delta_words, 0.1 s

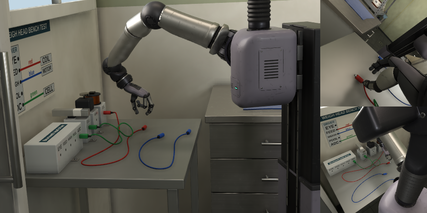R -87 467 1907, 2 100 8, 96 0 -27, 28, tips 12 19 104, 20 60 106, 5 59 105, -8 34 55. Base. Camera 1418, -1 23 97, 100 5 0

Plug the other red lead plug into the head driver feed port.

R right 1 down 1 near 1 cw 1 open 1t500500500i500500499m500500500r500500500 B500500500
